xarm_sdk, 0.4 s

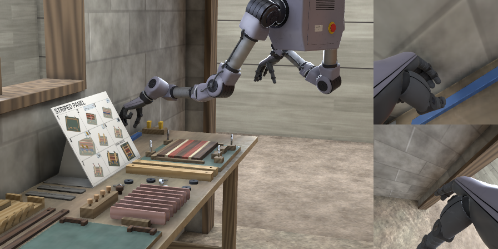R 480 -339 237, 0 0 -100, 100 0 0, 96, tips 15 -12 123, 26 105 124, 5 106 125, -16 106 122, -40 102 103. L 633 407 84, 12 9 -99, -83 -54 -15, 27, tips 15 -26 124, 22 -68 125, 5 -68 125, -11 -40 66, -27 -37 59. Base. Camera -1386 1909 597, 72 -66 -20, -67 -74 1
right.set_servo_cartesian([480.2, -339.3, 237.0, 179.9, 0.1, 90.0])
right.set_gripper_position(850)
right.move_thumb(15.0, -12.1, 123.1)
right.move_index(25.9, 105.5, 124.4)
right.move_middle(5.0, 106.3, 125.3)
right.move_ring(-16.1, 106.2, 121.7)
right.move_little(-39.7, 102.0, 103.2)
left.set_servo_cartesian([632.8, 407.3, 83.6, -171.3, 0.2, -56.7])
left.set_gripper_position(242)
left.move_thumb(15.0, -25.9, 124.4)
left.move_index(22.4, -68.2, 125.0)
left.move_middle(5.0, -68.1, 125.3)
left.move_ring(-11.3, -40.0, 66.1)
left.move_little(-27.0, -37.5, 59.4)
base.move(0.0, 0.0, 0.0)

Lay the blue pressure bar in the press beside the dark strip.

right.set_servo_cartesian([479.7, -339.4, 236.8, 180.0, 0.0, 90.0])
right.move_thumb(15.0, -12.0, 123.1)
right.move_index(25.9, 105.4, 124.4)
right.move_ring(-16.1, 106.2, 121.8)
left.set_servo_cartesian([632.5, 406.9, 64.6, -171.0, 0.2, -56.9])
left.set_gripper_position(245)
left.move_thumb(15.4, -25.3, 124.0)
left.move_index(22.2, -68.4, 125.1)
left.move_middle(5.0, -68.0, 125.8)
left.move_ring(-11.3, -40.0, 66.4)
left.move_little(-27.0, -37.8, 59.3)
base.move(-0.2, 0.0, 0.0)
